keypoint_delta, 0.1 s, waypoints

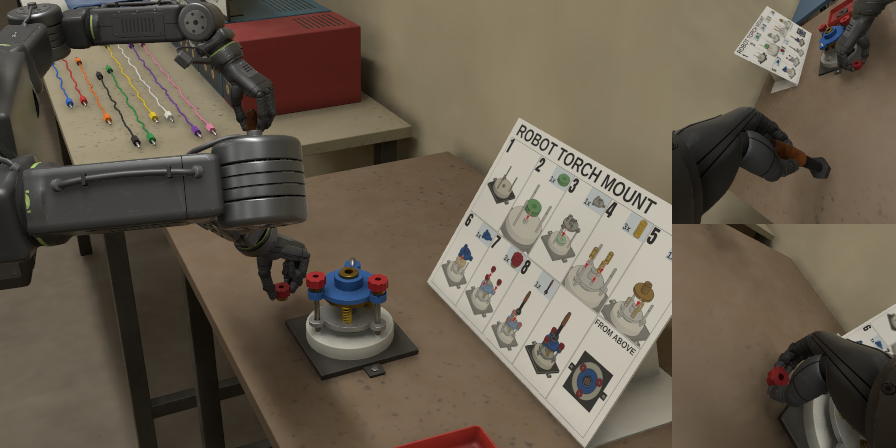R -98 677 1102, 1 100 0, 70 0 71, 20, tips 13 21 105, 20 54 105, 5 53 105, -8 35 48, -18 35 43. L -160 526 1407, 0 100 0, -90 0 43, 15, tips 12 -24 105, 17 -53 106, 3 -51 105, -10 -45 102, -23 -46 92. Base. Camera 715, -1 46 89, 100 2 0

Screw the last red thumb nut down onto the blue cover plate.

R549436482515499503481500492t502523492i498488496m499488495r500500500l500500499 L500498499513501494487501506t502486496i501514495m501502499r500500500l500500500 B500500500
